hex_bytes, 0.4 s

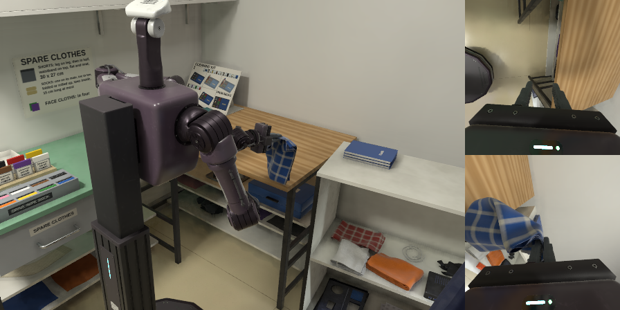R 194 608 1437, 76 21 61, 16 -98 13, 5. L -154 690 1589, 28 91 32, 60 -43 68, 41. Base. Camera 1661, 1 43 90, 100 -2 0

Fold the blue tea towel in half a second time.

7F97FA8107FE80280AF657F7805807801803801A1899CADE7F8
